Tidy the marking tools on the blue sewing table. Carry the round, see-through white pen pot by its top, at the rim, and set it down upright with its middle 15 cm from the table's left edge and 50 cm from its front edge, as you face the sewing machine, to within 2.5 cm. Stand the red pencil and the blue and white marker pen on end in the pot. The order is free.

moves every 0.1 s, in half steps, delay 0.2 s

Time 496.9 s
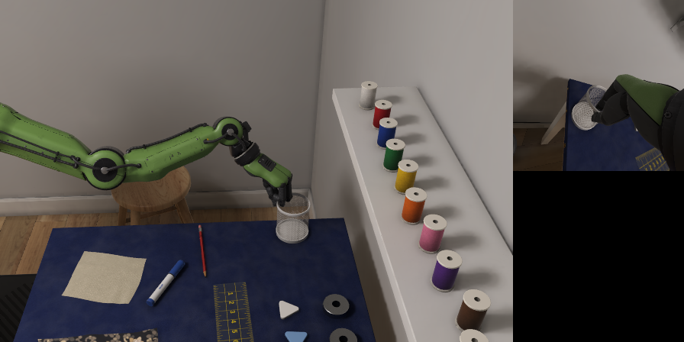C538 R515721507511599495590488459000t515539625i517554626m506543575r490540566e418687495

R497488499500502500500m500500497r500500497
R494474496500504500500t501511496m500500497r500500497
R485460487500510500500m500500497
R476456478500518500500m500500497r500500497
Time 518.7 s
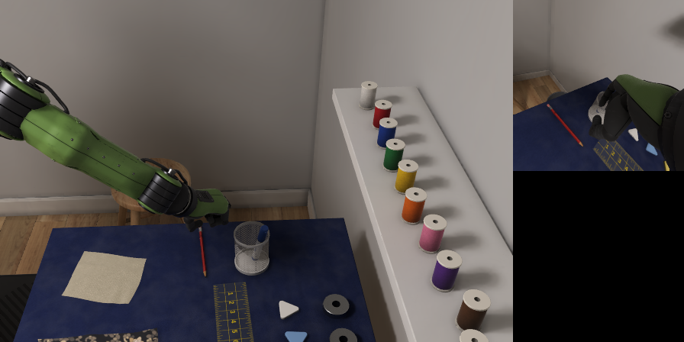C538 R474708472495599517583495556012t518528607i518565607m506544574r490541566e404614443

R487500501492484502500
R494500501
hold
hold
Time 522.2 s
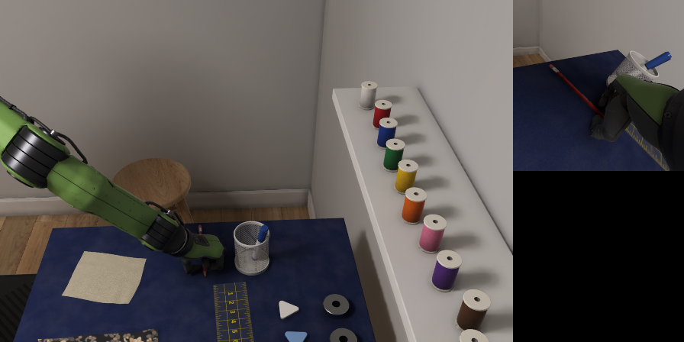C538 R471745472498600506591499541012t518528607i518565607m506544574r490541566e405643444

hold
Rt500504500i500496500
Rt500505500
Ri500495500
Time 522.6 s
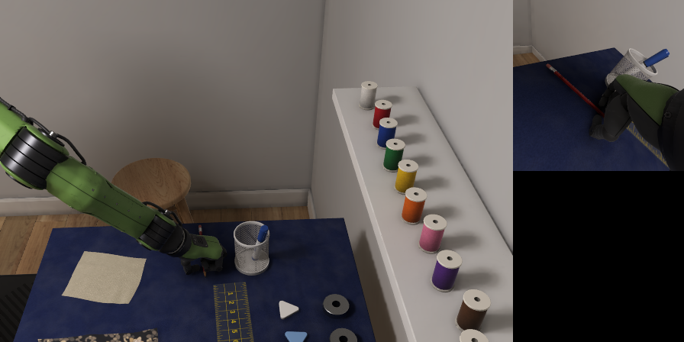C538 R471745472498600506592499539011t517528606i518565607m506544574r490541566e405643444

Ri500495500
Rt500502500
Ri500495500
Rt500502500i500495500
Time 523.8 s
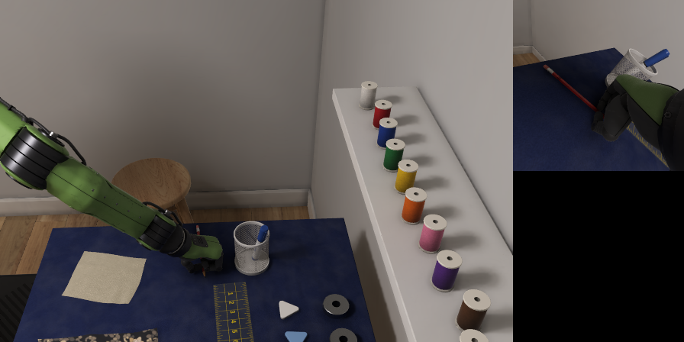C538 R471745472498600506592499539000t518536606i519554607m506544572r490541564e405643444

R503478501503480512500i500497499m500500497
R503470501505476515500m500500497r500500497
R504462500505470515500t500504499m500500497r500501497
R502454499506466513500m500500497
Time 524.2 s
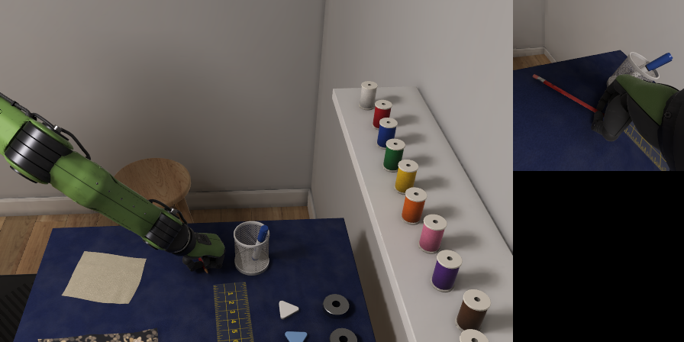C538 R471741472490599507586505551000t518536606i519553607m507544568r490541560e408640447

R503452501508464507500r500501498
R504450503510464502500
R502452504510464498500
R501452502510464493500
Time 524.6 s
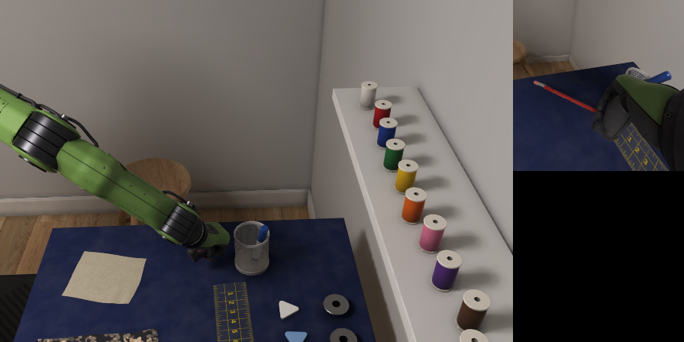C538 R472732473482598509570506571000t518537606i519553608m507544565r490542558e410637450

R501452502511464490500
R501452502510466489500
R503454501511466486500
R503454501510468484500
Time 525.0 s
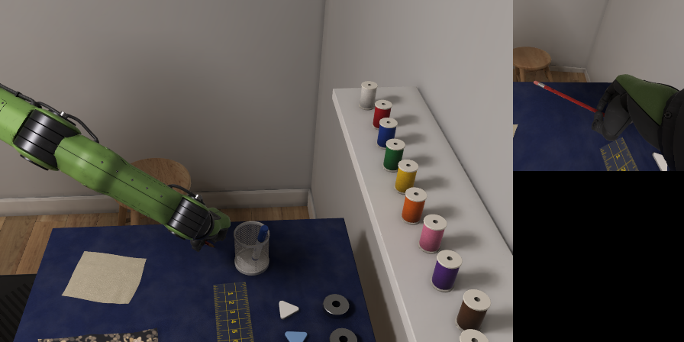C538 R472722473486598512550497587000t518537606i519553608m507544565r490542557e410637450

R503456501509468482500
R504458503509468482500
R504458503510470480500
R505460502511472477500i501496498m500501499
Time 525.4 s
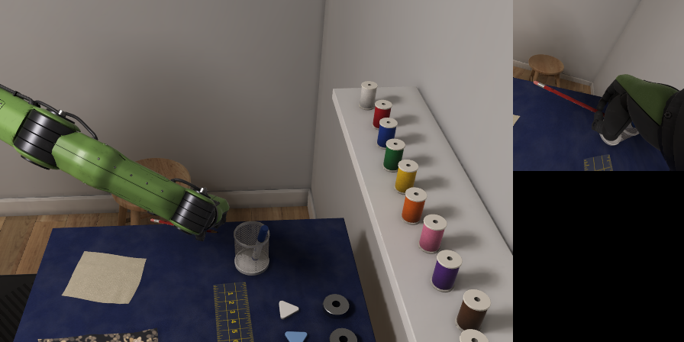C538 R474713473495599516527486595000t518537606i519553608m507544565r490542557e410636450

R505462502511472475500
R505462502511474475500
R507464501510474473500
R507466501510476473500
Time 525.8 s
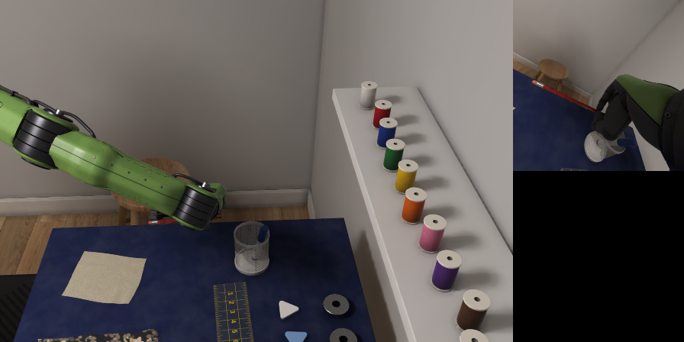C538 R475705474508597524504475597000t518537606i519553608m507545564r490542557e410636449

R507466501509476472500
R507468501509478472500
R510470502510480469500
R510472502510480469500
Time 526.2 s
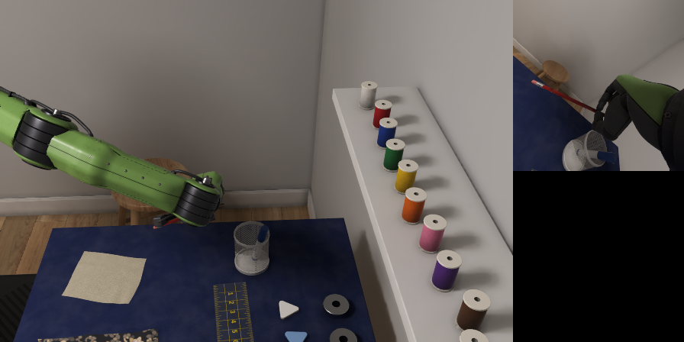C538 R478697475522592533482471594000t518537606i519553608m507545564r490542557e409636449

R509474500510482469500
R510474502509484467500
R512476501511484466500
R512478501510486464500
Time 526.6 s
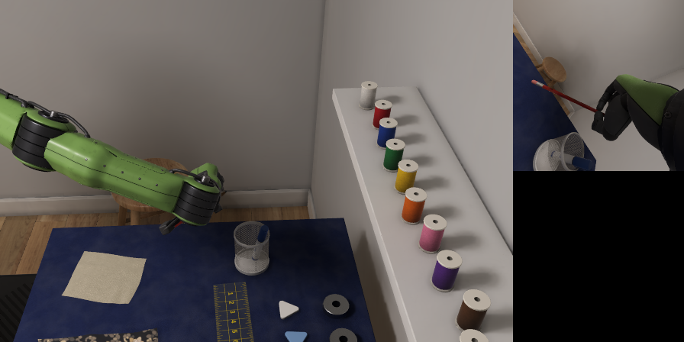C538 R481691475538582543463471588000t518537606i519553608m507545564r490542557e409637448

R512480501510488464500
R512482501510490464500
R512484501510490464500
R512484503510492464500
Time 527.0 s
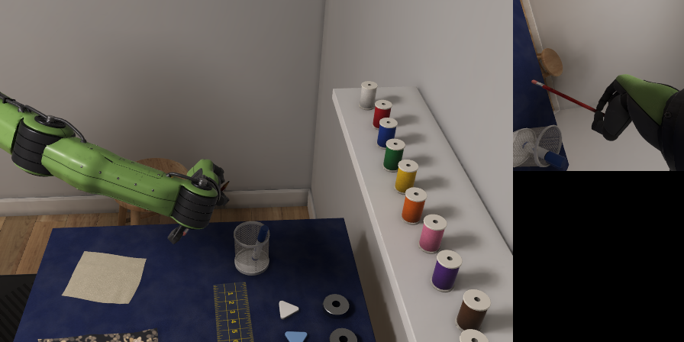C538 R484687476552567553448476582000t518537606i519553608m507545564r490542557e408639447

R512486503510494464500
R514488502510494464500
R513488500509496463500
R514488502511498462500
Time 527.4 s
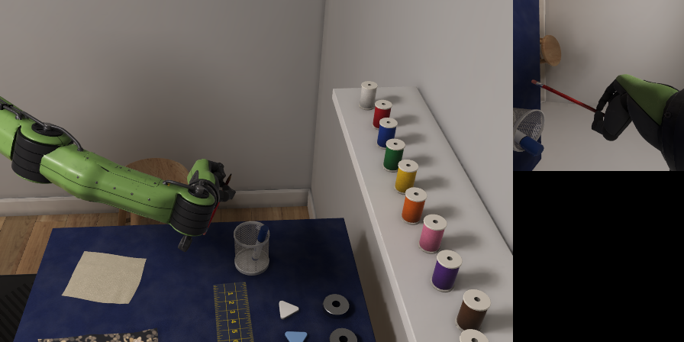C538 R487683476564548560438486577000t518537606i519553608m507545564r490542557e407642447

R514490502512500464500
R514492502510500464500
R514492502508502465500
R512492503508502470500
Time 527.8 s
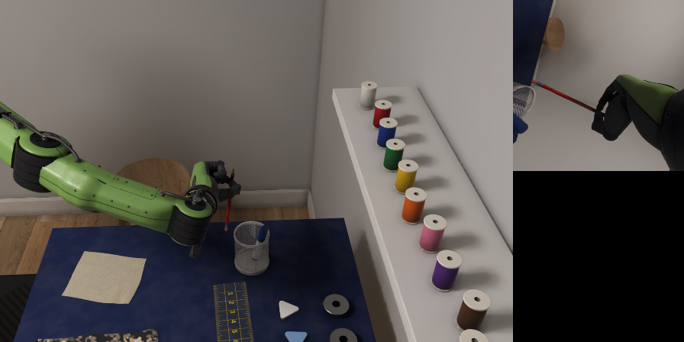C538 R490680477573525563435497576000t518537606i519553608m507545564r490542557e406647447

R510494502506502475500
R507496501503502483500
R503498501502502490500
R501498502501500497500
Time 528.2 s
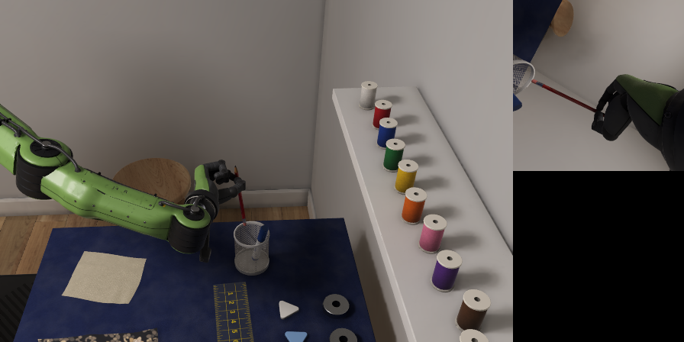C538 R493678477577508563437505577000t518537606i519553608m507545564r490542557e406651447

hold
hold
R497514499500502500500
R496530500497502499500
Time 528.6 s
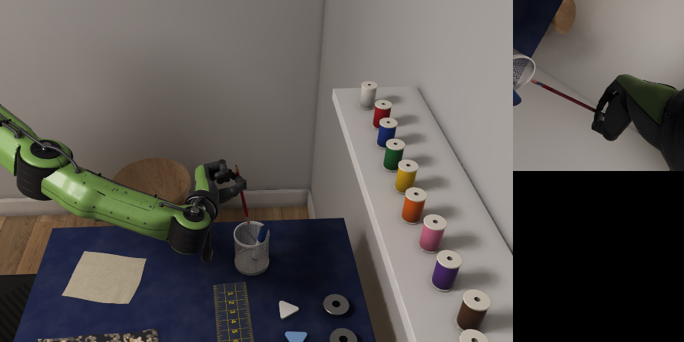C538 R493678477578507563437506577000t518537606i519553608m507545564r490542557e406651447

R494548501497504499500
R491556500497506499500
R489564501497508499500
R489566501499508498500
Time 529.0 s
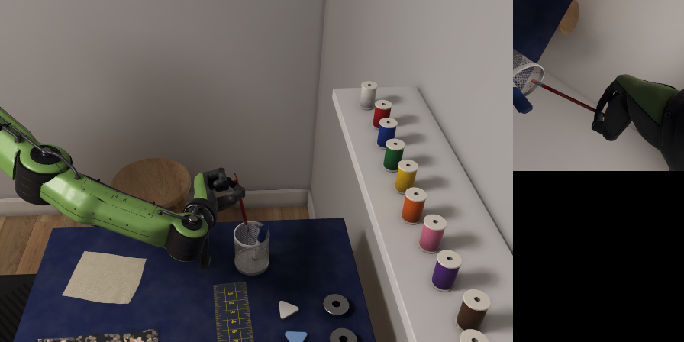C538 R492687477579507561439507579000t518537606i519553608m507545564r490542557e404655447

R491564500499510498500
R493558499501510497500
R494550501501510497500
R494542501501508497500
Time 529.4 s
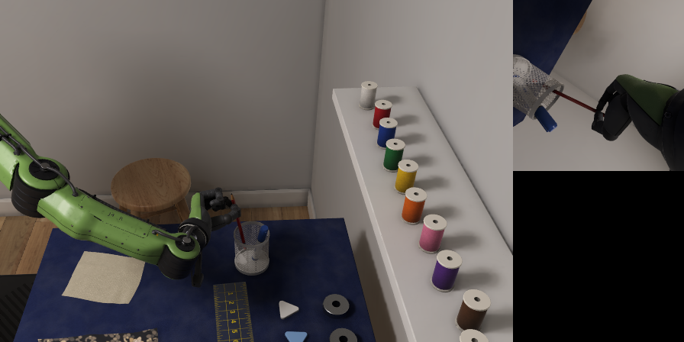C538 R490700477583506555445509583000t518537606i519553608m507545564r490542557e401662446

R496532500501508497500
R498522501
R498512501500504500500
hold
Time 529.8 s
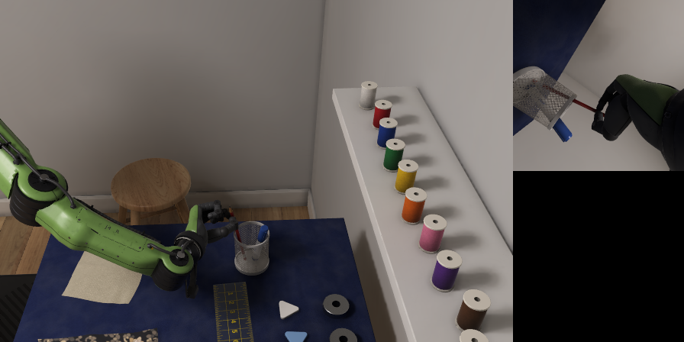C538 R489707477586504551449509586000t518537606i519553608m507545564r490542557e399667447

Rt501503499i501495497
R500498500
hold
hold
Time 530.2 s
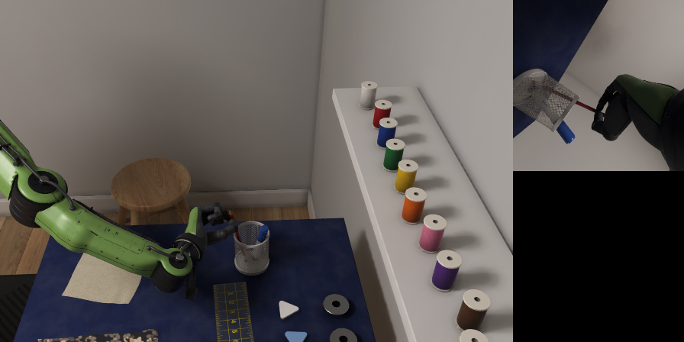C538 R489707477586504550450509586000t518536606i520553608m507545564r490542557e399668447

hold
hold
hold
Rt500501500i500498499
Rt500501500i500499500
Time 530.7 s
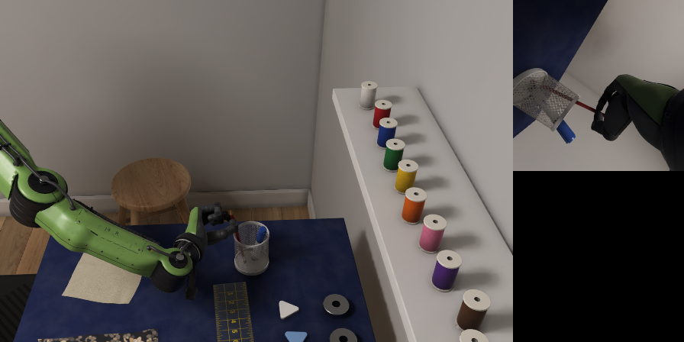C538 R489707477586504550450509586000t518536606i520553608m507545564r490542557e399668447

Rt500498500i500502500
Rt500497500i500503500
Rt500495500i500505499
Rt500491501i499512500m500499503r500499503
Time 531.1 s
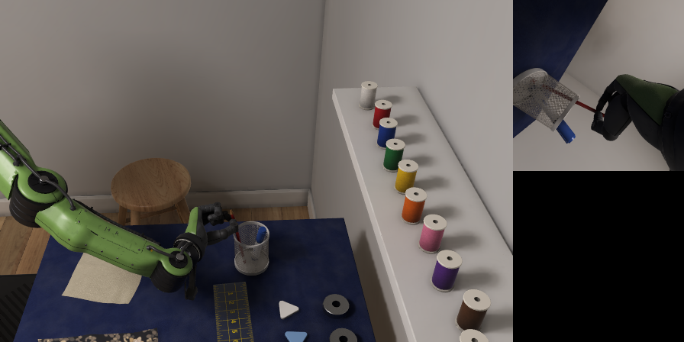C538 R489707477586504550450509586000t518535606i520554608m507545564r490542557e399668447

Rt499492500i498512500m500499506r500499505
Rt499495500m500499507r500499506
Rm500500506r500499505
Rr500499504
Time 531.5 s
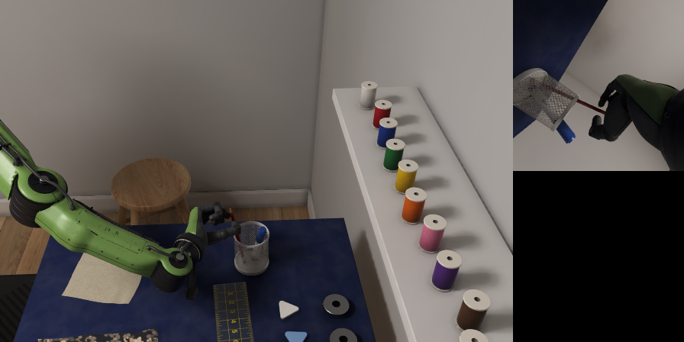C538 R489707477586504550450509586014t517526607i518567608m507544570r490541562e399668447

R495494498497496499500m500500502
R488488492496492500500r500500501
R476478482493484499500m500500501
R463468473489476501500
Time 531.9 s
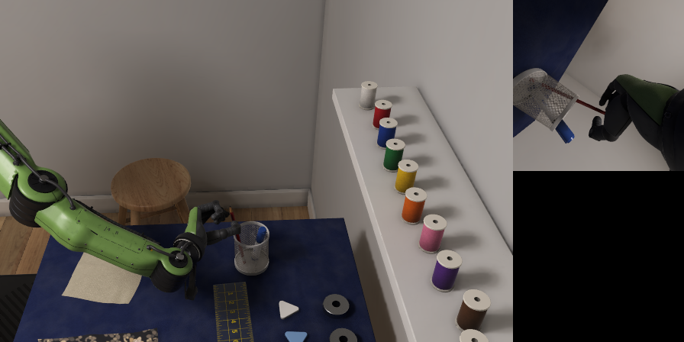C538 R488706476585505553447510584015t517526607i518568608m507544573r490540566e399666447

R454458468486468502500
R449454466486466504500
R446452464489466505500
R440452462490466507500
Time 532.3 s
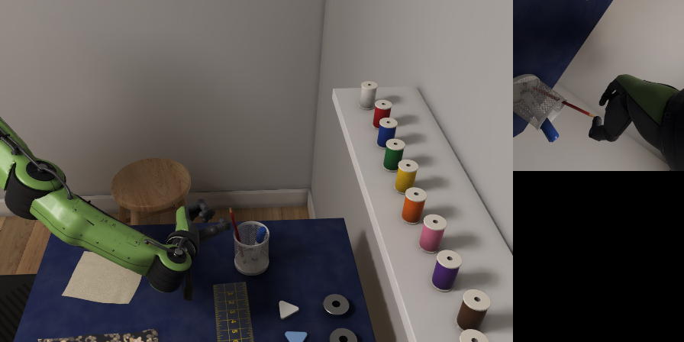C538 R479699470573511568431516571015t517526607i518568608m507544574r490540566e401658444

R447456467492470506500
R460466477494478505500
R476480487497486504500
R489492494499494503500
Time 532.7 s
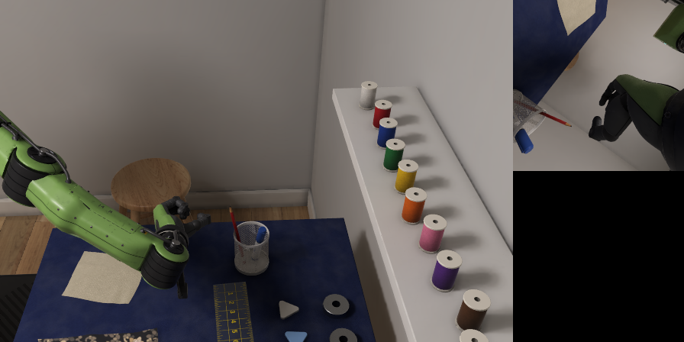C538 R468690464557519580418517554015t517526607i518568608m507544574r490540566e403651443

hold
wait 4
R499500503
hold
hold
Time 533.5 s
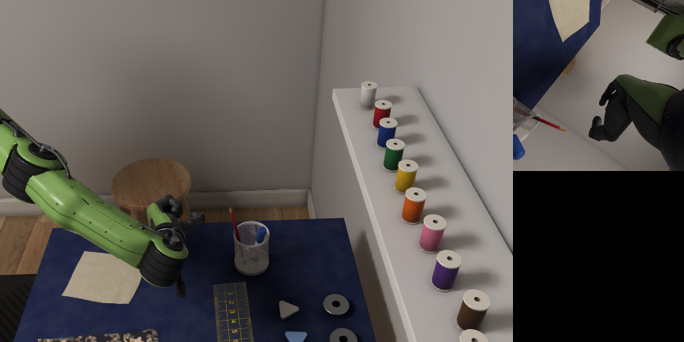C538 R467690463554520582416516552015t517526607i518568608m507544574r490540566e403650443

R500500500
hold
hold
hold
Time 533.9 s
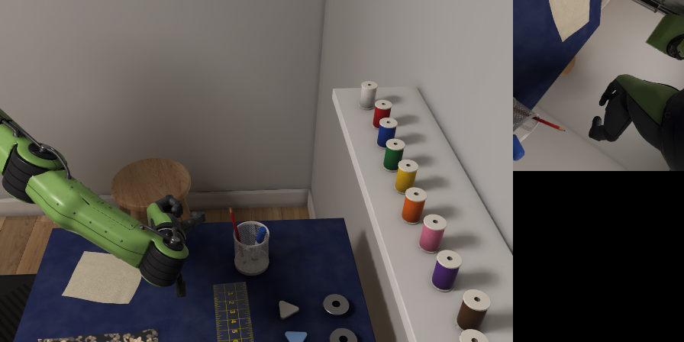C538 R467690463554520582416516552015t517526607i518568608m507544574r490540566e403650443

hold
hold
hold
hold
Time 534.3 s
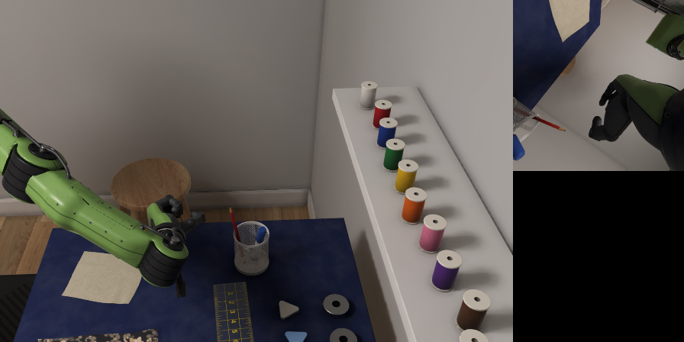C538 R467690463554520582416516552015t517526607i518568608m507544574r490540566e403650443

done
